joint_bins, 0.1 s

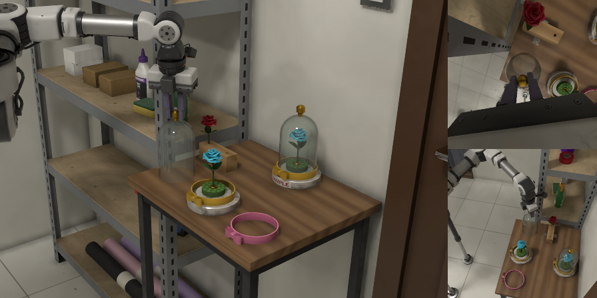R joints -70 103 87 108 85 87 -78, 721 142 970, 11 9 -99, 64 -77 0, 21. Torso joints 630. Base. Camera 11 -1079 1492, 53 75 -40, 82 -57 1

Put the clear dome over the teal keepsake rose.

128 129 126 127 126 129 128 36 128 128 128 128
